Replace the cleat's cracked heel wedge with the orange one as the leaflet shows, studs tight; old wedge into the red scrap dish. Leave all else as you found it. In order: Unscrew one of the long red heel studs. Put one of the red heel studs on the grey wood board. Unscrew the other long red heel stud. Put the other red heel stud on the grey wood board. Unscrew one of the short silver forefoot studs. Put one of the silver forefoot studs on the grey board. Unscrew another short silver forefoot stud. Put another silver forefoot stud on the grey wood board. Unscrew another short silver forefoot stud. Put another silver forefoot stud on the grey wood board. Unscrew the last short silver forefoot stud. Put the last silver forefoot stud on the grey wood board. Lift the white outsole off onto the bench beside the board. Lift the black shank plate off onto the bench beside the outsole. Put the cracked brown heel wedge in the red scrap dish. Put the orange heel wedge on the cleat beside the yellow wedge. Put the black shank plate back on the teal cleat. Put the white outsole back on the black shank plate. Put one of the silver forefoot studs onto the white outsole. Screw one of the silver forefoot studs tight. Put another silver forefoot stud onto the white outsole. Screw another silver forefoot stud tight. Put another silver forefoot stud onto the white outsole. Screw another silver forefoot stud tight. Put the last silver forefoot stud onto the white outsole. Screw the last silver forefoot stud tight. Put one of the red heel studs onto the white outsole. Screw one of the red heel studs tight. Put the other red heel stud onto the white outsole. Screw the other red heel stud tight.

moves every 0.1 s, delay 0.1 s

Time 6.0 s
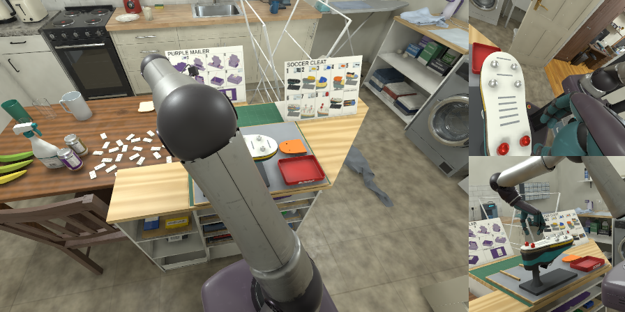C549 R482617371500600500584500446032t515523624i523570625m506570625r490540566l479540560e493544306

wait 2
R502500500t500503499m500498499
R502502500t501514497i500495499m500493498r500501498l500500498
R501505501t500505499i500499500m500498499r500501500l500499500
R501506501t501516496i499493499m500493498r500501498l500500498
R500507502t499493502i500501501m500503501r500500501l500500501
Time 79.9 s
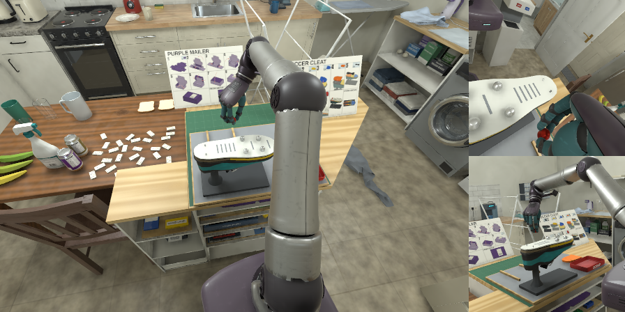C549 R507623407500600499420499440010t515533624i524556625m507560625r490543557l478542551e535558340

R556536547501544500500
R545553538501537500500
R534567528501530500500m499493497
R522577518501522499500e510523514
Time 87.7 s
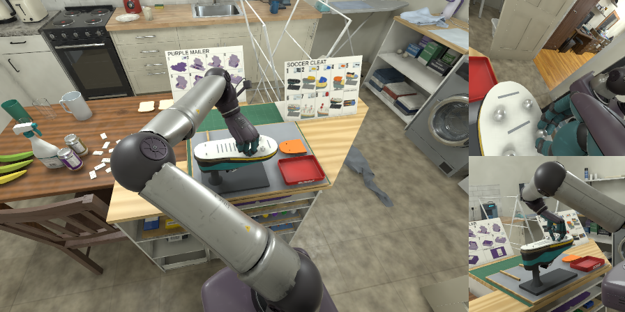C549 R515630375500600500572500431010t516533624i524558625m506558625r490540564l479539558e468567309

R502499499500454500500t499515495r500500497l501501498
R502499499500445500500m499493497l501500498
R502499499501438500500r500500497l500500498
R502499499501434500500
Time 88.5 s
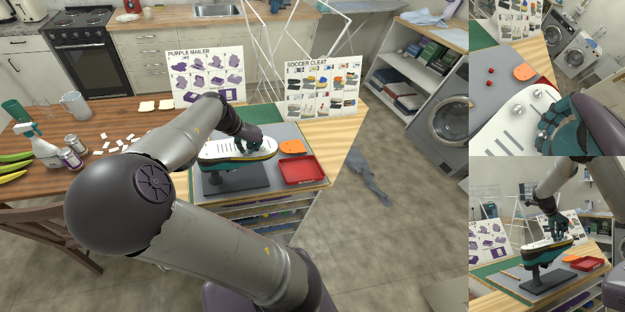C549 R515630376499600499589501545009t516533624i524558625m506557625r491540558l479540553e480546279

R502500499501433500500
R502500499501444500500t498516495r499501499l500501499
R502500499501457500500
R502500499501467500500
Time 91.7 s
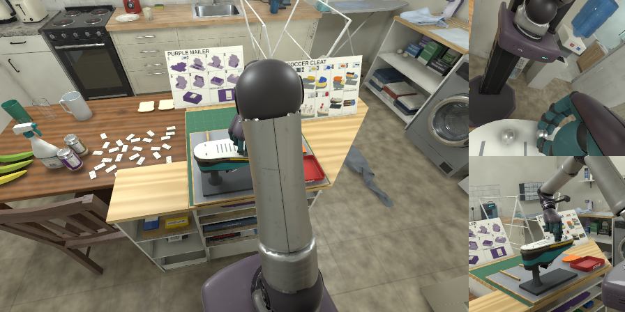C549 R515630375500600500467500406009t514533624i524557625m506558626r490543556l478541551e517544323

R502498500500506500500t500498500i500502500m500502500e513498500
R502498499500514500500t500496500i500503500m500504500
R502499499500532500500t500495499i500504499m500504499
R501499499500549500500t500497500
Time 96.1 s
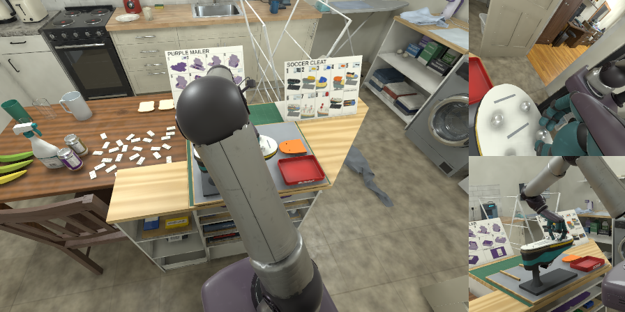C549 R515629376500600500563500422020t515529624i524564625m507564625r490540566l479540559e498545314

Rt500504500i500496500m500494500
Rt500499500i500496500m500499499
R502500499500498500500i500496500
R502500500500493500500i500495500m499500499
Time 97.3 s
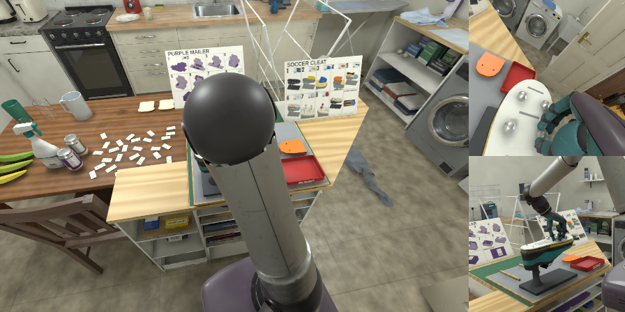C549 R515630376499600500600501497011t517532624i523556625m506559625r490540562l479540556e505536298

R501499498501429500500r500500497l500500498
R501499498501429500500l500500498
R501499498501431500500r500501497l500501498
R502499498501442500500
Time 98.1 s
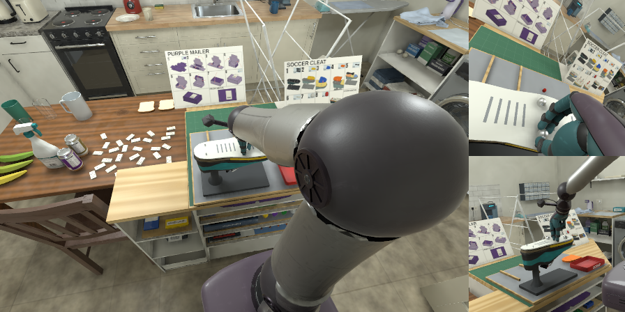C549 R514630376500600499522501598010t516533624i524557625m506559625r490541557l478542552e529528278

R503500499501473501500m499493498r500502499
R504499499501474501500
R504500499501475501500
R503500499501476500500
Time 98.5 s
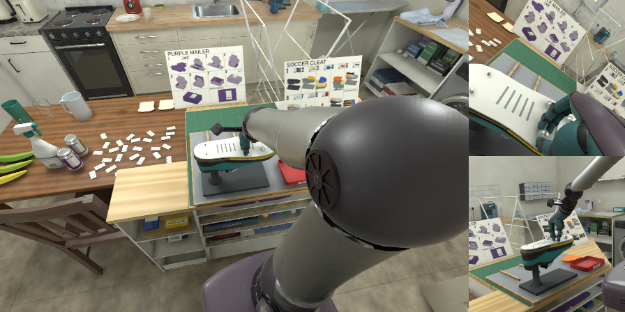C549 R514630375500600499487501599010t516534624i524557625m506559626r490543556l478542551e531528277

R503500500500476500500
R503500500500473500500
R503500500500467501500
R503499500500461501500
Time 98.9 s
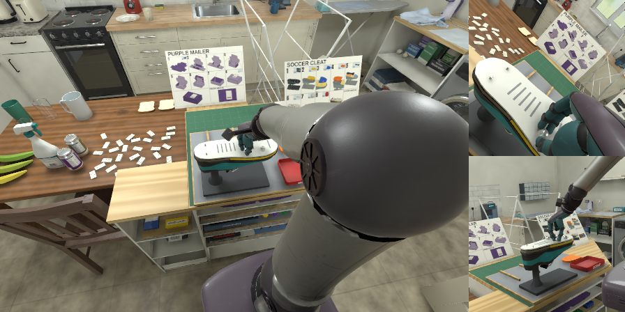C549 R514630376501600499464501593010t516534624i524558625m506559626r490543556l478542551e530528279

R503499500501454502500
R503499500501446502500
R503500500501438502500
R503500501500432502500t497508497m500493496
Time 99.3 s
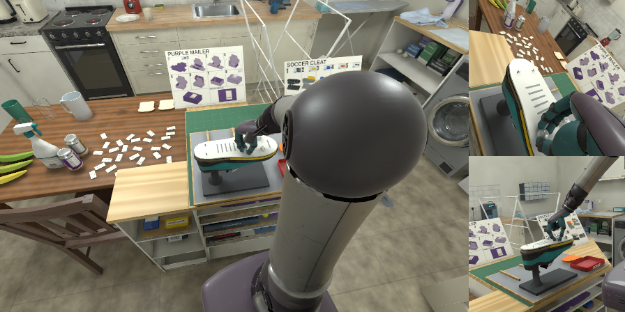C549 R514630375501600499425501566010t516534624i524558625m505559626r490543556l478542551e527529288

R503500501500430501500
R503500501499429501500
R503499500499429501500e493523554
R503499500499429501500
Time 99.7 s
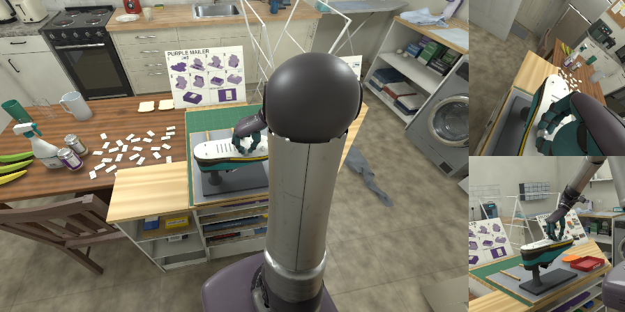C549 R514630375501600501400501495010t516533624i524557625m506559625r490543556l478542551e525534306

R502499501499430501500
R502499501499430501500
R502499501499436501500
R501499501499456500500
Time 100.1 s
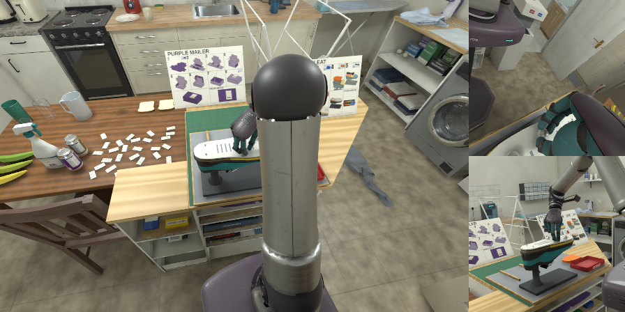C549 R515630375500600501433501426010t515534624i524557625m506559625r490543556l478542551e522541319

R501499500499476500500
hold
Rt497508497i500497499
Rt497505499i500498500m500495498
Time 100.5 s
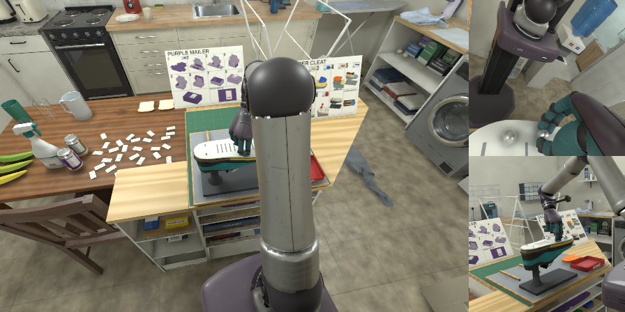C549 R515630375500600500466500406010t515533624i524557625m506559625r490543556l478542551e521543323

Rt498505499
Rt499502499i499499499m500498499
R500498500500501500500t501500500i500500499m500501500
R500498500500505500500t501498500i500503500m500502500e497500500
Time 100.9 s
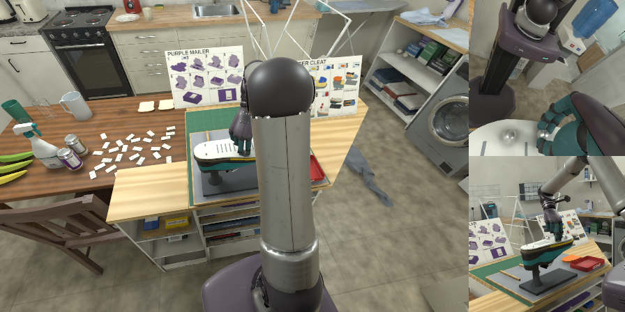C549 R515630375500600500467500406011t514533624i524557625m506560625r490543556l478542551e521543323

R500498499500510500500t501497500i500504500m500503500
R500499499500526500500t500497500
R501500499500544500500t500499500
R502499499500559500500t500499500i500503500m500502500r500498504l500499503
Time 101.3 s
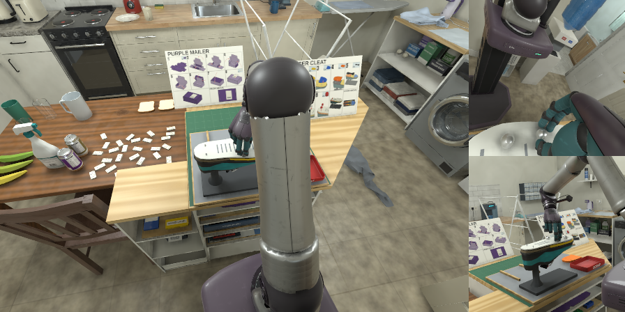C549 R515630376500600500451500413017t515530624i524561625m506563625r490543556l478542551e521543322

R502499499500567500500r500499503
R501499499500570500500r500498507l501498506e506480462
R501499499500571501500m501500500r500500504
R500499499500571501500r500500504l500500503
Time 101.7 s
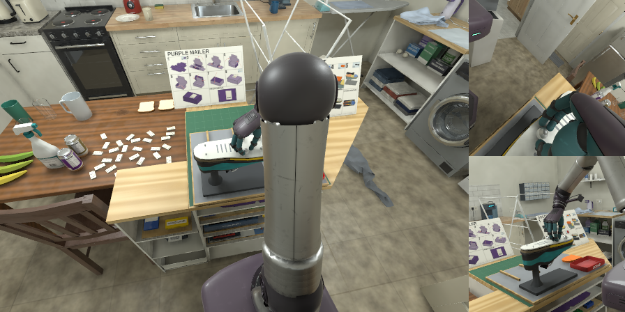C549 R515630376501600500405500467020t515530624i524564625m506565625r490541561l478540556e524538314

R501499499500571500500r500500502l500500502
R501499498500571500500r500500502l500500502
R501499498501570500500
R501499498501563500500i500501501r500499501
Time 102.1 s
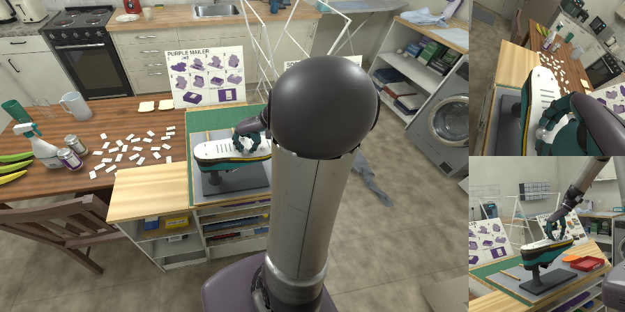C549 R515630376500600499411501545020t515529624i524564625m507565625r490541564l478539559e525531297

R501499498501552500500r500499501
R501499499501543500500
R501499500501538500500r500500501
R500499500501533499500
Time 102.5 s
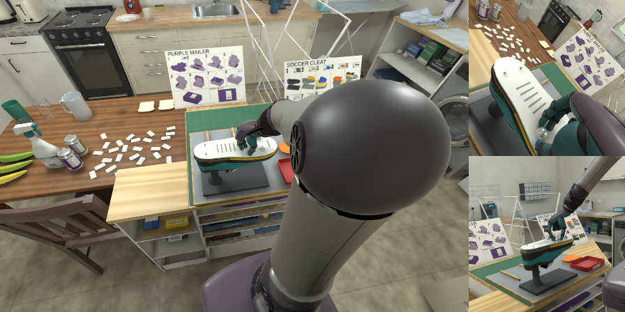C549 R515630376500600498451501587020t515529624i524565626m507565625r490540565l478539559e528529282

R500499500501530499500
R500498500501527500500
R500499500501526500500
R500499500501525500500
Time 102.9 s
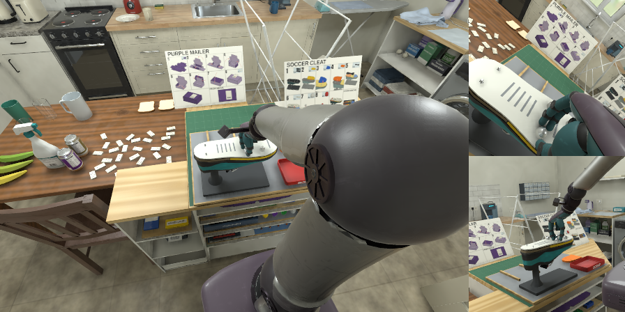C549 R515630375500600499482501598020t515529624i524565626m507565625r490541566l478539559e530528277

R500499500501526500500
R500499501501529500500
R501499501501533500500
R501499501501535500500
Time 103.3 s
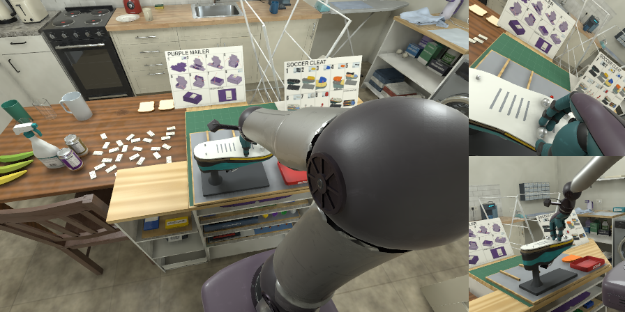C549 R514630375499600499512501599020t515529624i524565626m507564625r490541566l478539559e531528276

R501499501501540500500
R501499501500550499500
R502499501500560499500
R501499500500566499500e453510535
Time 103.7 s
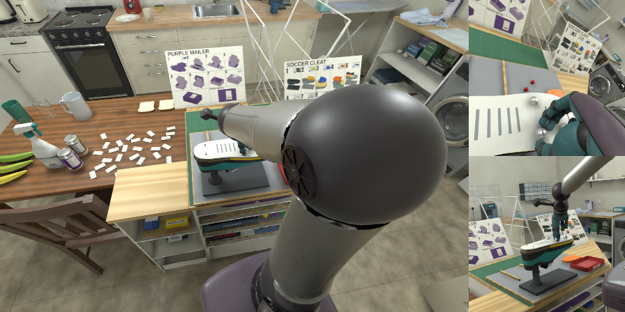C549 R515630376499600499556501583020t515529624i524565626m507565625r490541566l478539559e527529281

R500499500500569499500
R500500499500571499500
R500500499500571500500t501500501
R500501498499571500500
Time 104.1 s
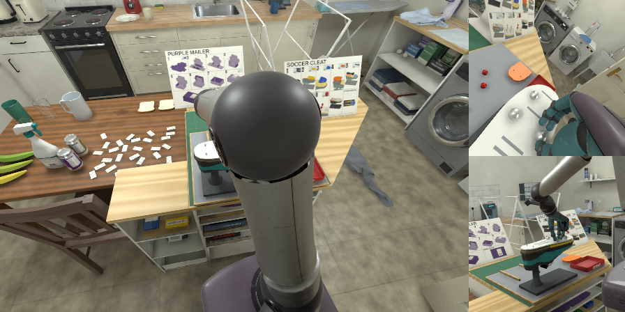C549 R515629376500600500598500520021t515529624i524565626m507564625r490541566l478539559e512532292

R500500499499571500500
R500500499499571501500
R500500499499564501500
R501500499499544501500
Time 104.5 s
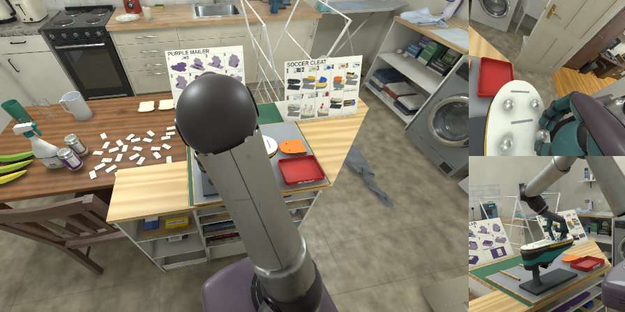C549 R515629376501600501583500444021t515529625i524565626m507564625r490541566l478539559e500541307

R501500499499524501500
hold
hold
hold
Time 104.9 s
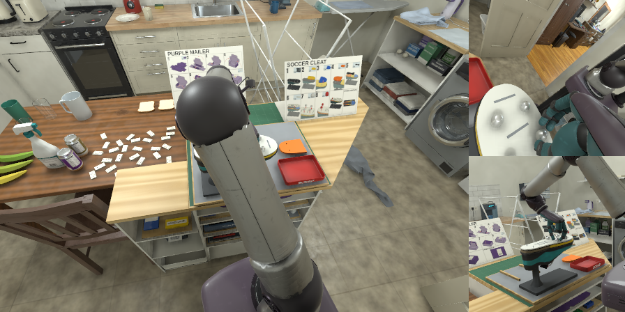C549 R515629375500600500563500423021t515529625i524565626m507564625r490541566l478539559e497545313

R501501500t500504500i500496500m500497500
R502501500t500507500i500493500m500495500
Rm500495500
Rt500502499i500493499m500494499
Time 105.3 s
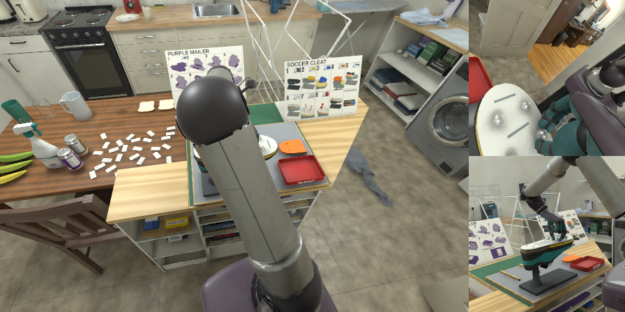C549 R515630376500600500563500422014t515532625i524560626m507561626r490541566l478539559e498545314

R502500499500499500500t500501499i500493500m500499500
R501500499500498500500i500495500
R501500500500493500500t500509498i499499499m499498499
R501500500500486500500t501514497i499498498m499495498r500500497l501500498
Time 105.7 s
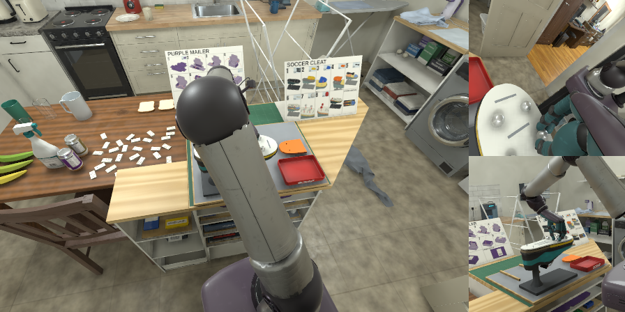C549 R515630376500600499564500423012t515531625i525555627m507560626r490541566l478539559e497545314

R501500499501468501500
R501499499501451501500t501511497i499496498r500500497l501500497
R501499498501438500500r500500497
R501499499500432500500t499512496i499496498r500500497l500500498
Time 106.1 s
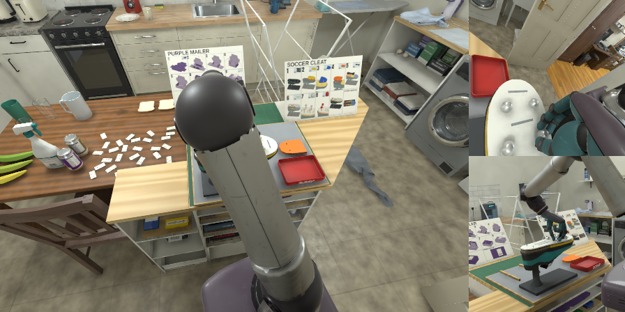C549 R515630376499600500587501452009t516533625i524556625m506559625r490540563l479540557e499542308

R501499499500430499500t499513496i499495499m500495498r500500497l500500498
R501499499500429499500t498514496r500500497l500500498
R501499499501429500500l500501498
R501500498501429500500i498495498r500501497l500501498
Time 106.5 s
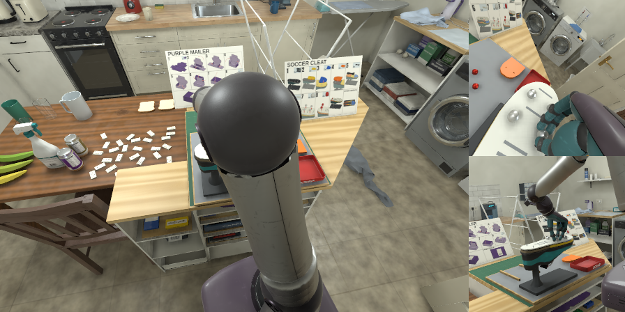C549 R515630376499600499596501527009t517533625i524556626m506559625r490540559l479540554e508534295

R502500498501429500500l500501498
R502500498501431500500
R502499498501442500500r499501499l500501499
R502499498501455500500
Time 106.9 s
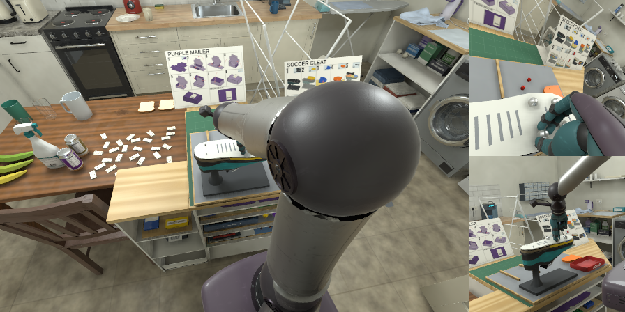C549 R514630376499600499549502587009t516534625i524556625m506559625r490541557l478541552e524529282

R503500499501465500500
R503500499501470500500t497512496r500501499l500500499
R503500499501472500500
R503500499501473500500
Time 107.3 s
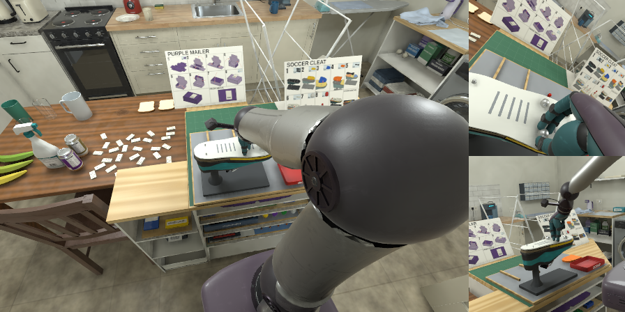C549 R514630376500600499510501599009t516534625i524557626m506560626r490542556l478542551e530528277

R503500500501474500500t497512496m500493497
R504500500501475501500
R504500500500476501500
R503500500500476501500
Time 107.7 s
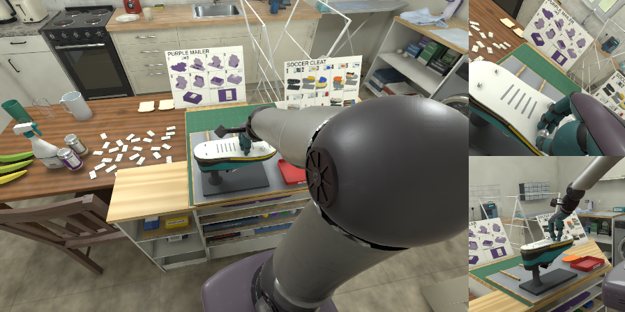C549 R514630375500600499481501598009t516535625i524557626m506560626r490543556l478541551e531528277

R503500500500473500500
R503500500501467501500
R503500501501460501500
R503499501501454501500
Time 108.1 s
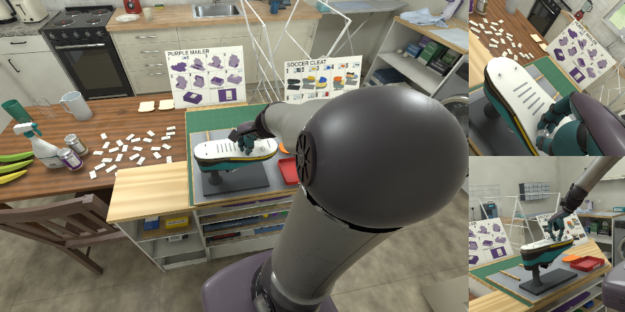C549 R514630375501600499451501587009t516535625i524557626m506560626r490543556l478541551e529528280

R502499501501446501500
R502500501500438502500t496511496r500501500
R502500501500432502500
R503500501500430502500
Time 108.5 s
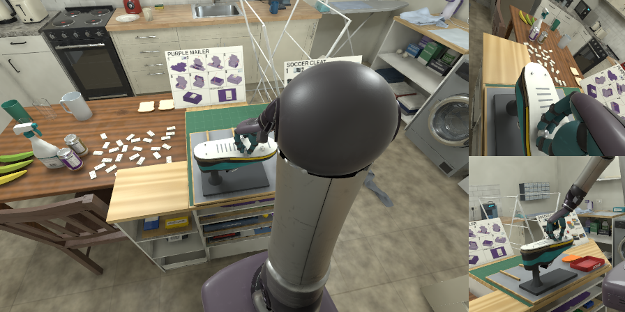C549 R514630375501600500410501543009t515534625i524557626m506560625r490543556l478541551e526530292

R503500501500430502500
R502500501499429501500e493523554
R502500501499429501500
R501500501499429501500
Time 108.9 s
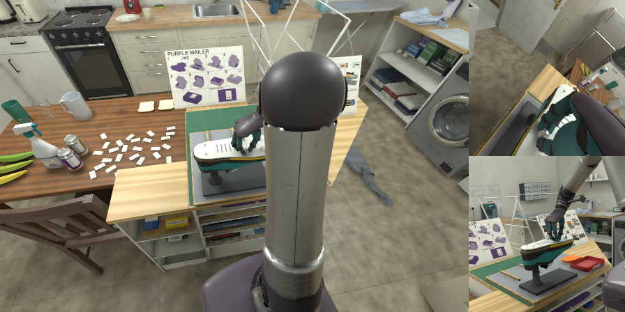C549 R515630375501600501406501466009t514534625i523556625m506560625r490543556l478541551e524536310

R501500501499430501500
R501499501499436501500e487516524
R500499501499456500500
R500499500499476500500
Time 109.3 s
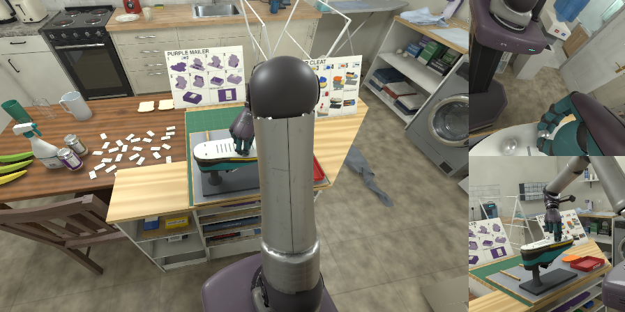C549 R515630375499600500454500411009t513534625i523556625m506560625r490543556l478541551e522542321

hold
Rt499512496
hold
Rt500511497i499496498
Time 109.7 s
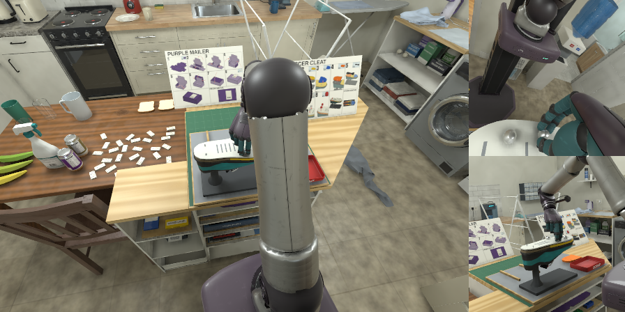C549 R515630375500600500467499406009t514534624i523556625m506560626r490543556l478541551e520543323

Rt500505499i500498499m500497499
R499498500t500499500i500501500m500501500
R499498500500504500500t499497500i500503500m500503500
R500498500500510500500t499496500i500504500m500505500
R501499499500527500500t500495500i500507500m500505500r500499502l500499501
R501500499500545500500t501497500i499507500m500502500r500498506l501498505
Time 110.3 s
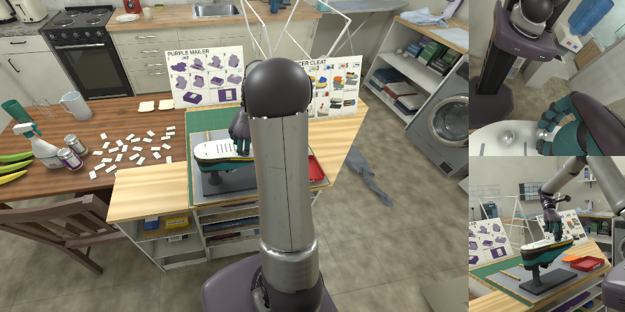C549 R515629376500600499461499408017t513530625i524560625m506564626r490543556l478541551e520543323

R502500499500561500500i500505500r500499504l501499504
R501499499500568500500t501500500i500501500m501499500r500498506l501499506
R501498499500571500500t501501500r500499505e506479461
R501499499500572500500l500499504
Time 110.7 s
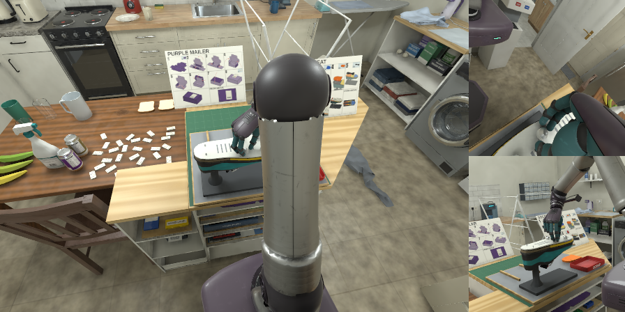C549 R515630376500600500413500450022t514528625i524566625m506565626r490541562l479539556e523540317

R501499499500573500500l500500502
R501499499501573500500r500500501
R501499498501573500500
R501499498501572500500
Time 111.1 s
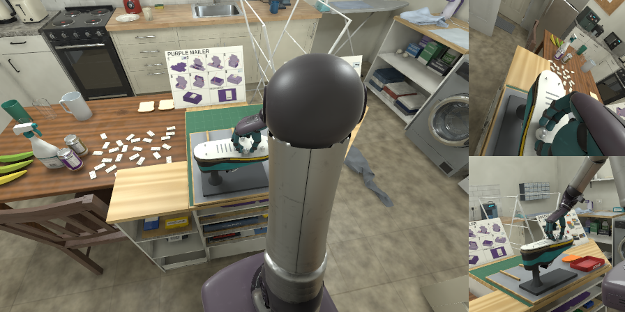C549 R514630376501600499404501529021t515529625i524565625m507565626r490541566l478539559e525533302

R502499498501563501500
R501499498501551500500
R502499499501540500500
R501499500501534500500
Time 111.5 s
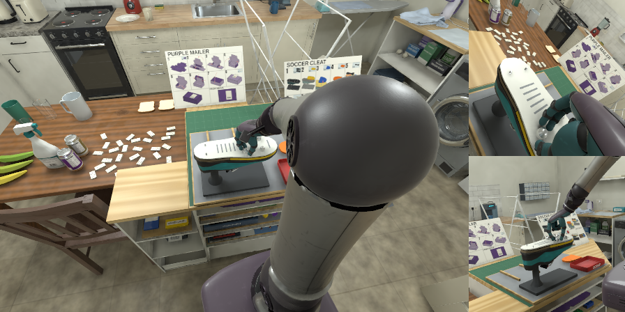C549 R515630376500600499444501583021t515529625i524565625m507565626r490540566l478539559e528529284

R501499500501531500500
R500499500501529500500
R499499500501527500500
R499499500501526500500
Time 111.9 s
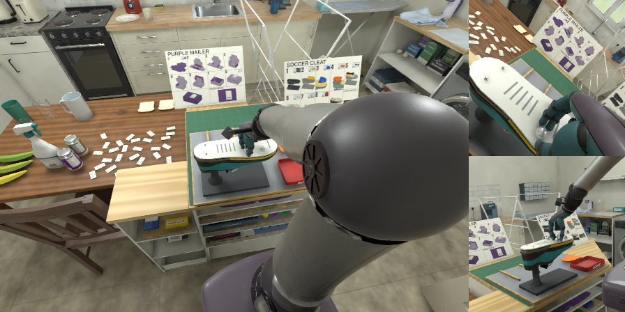C549 R515630375500600499476501597021t515529625i524565625m507565626r490540566l478539559e530528278

R499499500501526500500
R500499501500526500500
R501499501500528500500
R502499501500533500500
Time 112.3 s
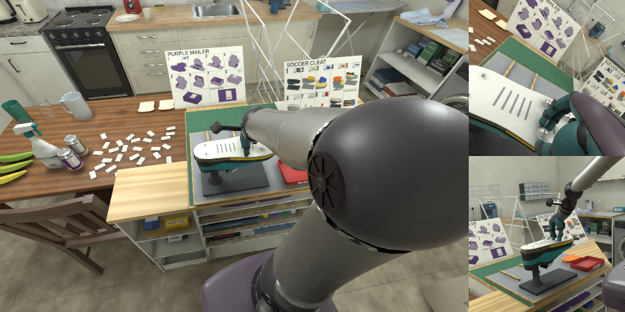C549 R514630375499600499504501600021t515529625i524565625m507565626r490540566l478539559e531528276

R502499501501538499500
R501499501501543499500
R501499501501552499500
R501499501501561499500
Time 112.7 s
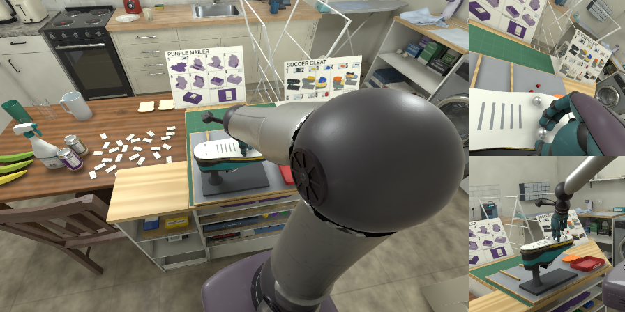C549 R515630376499600499545501589021t515529625i524565625m507565626r490540566l478539559e528528279

R501499500501568499500e453511536
R500499499500571499500
R500500499500572500500
R500500499499572500500
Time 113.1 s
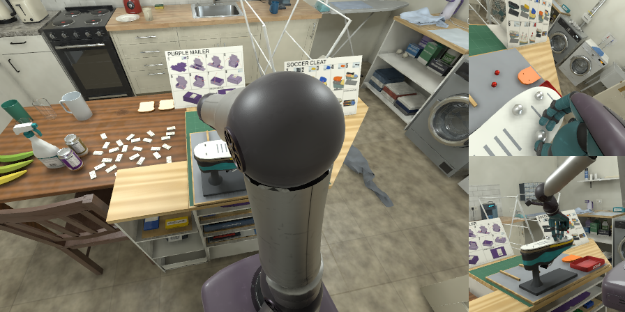C549 R515629376500600500594500535022t515528625i524565625m507565626r490540566l478539559e515531289

R500501499499572500500
R500500499499569500500
R500500499499550501500
R500500499499528501500
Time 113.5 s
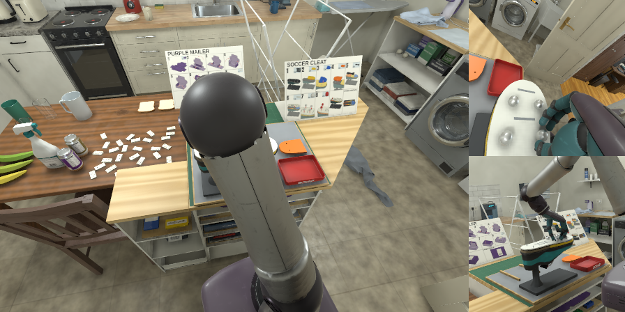C549 R515629376501600501591500459021t515529625i524565625m507565626r490540566l478539559e502539304

hold
hold
hold
hold
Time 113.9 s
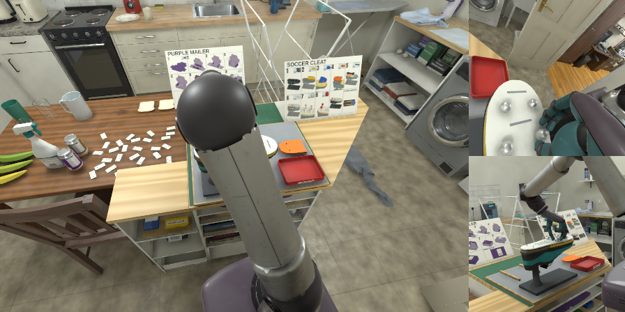C549 R515629376500600500583500445021t515529625i524565625m507565626r490540566l478539559e499542309

R502500500t500506500i500495500m500494500
R502501500
Rt500506500i500495500m500494500
Rt500501499i500494500m500498499
Ri500495500
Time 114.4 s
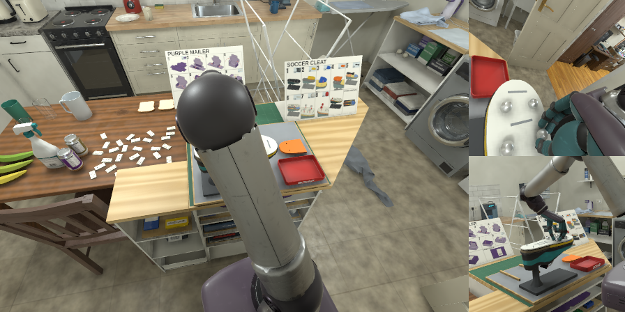C549 R515630376500600500583500445014t515532625i524561625m507560626r490540566l478539559e499542309

R502500499500498500500i500494500
R501500499500493500500t500506499i500499499m500497499
R501500499500485500500t501511498i499498499m500496499r500500499l500500499
R501500499500468501500t501514497i499497498m499494498r500500497l501500497
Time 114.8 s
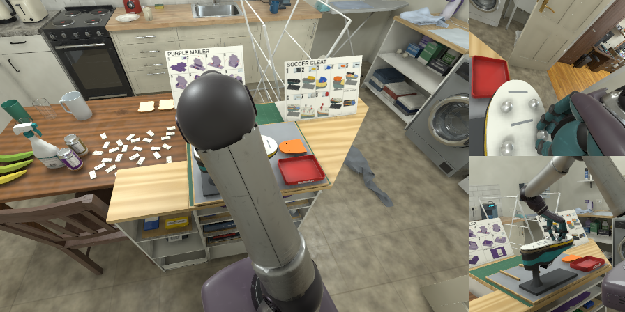C549 R515630376500600500585500447012t515531625i524556626m507560625r490540566l478539559e499542309

R502499499501450501500t501510497m499495498
R501499499501437500500t500510497r500500497
R501499499501431500500t500512497m500495498r500500497l501500498
R501499499500429499500t499513496i499496498l501500498
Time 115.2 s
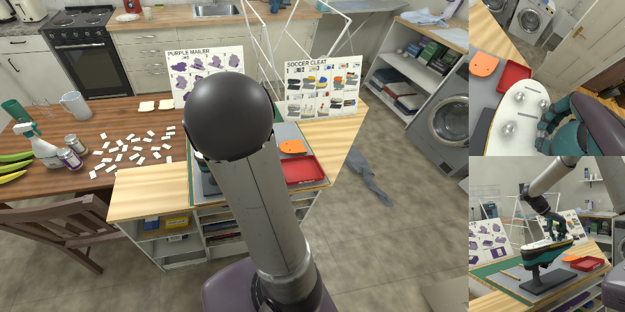C549 R515630376499600500599501490010t516533625i524556625m506559625r490540563l479539556e505536300

R501500499500428500500t499514496r500500497l500500498
R501500498501428500500t498513496r500500497l500500498
R501500498501430500500i499496499l500500498
R502499498502440500500
